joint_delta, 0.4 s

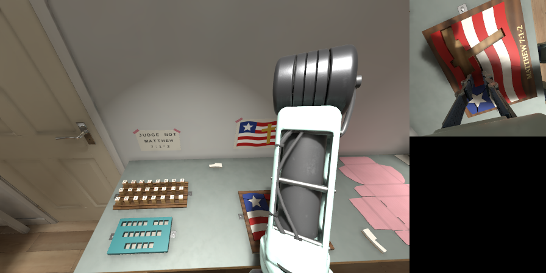R joints 0 29 -33 127 28 32 39, 359 -186 856, -1 -1 -100, -100 6 1, 27. Torso joints 340. Base. Camera 7 135 1491, 80 0 -60, 0 -100 0

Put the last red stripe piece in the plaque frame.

R507500507505507491492490
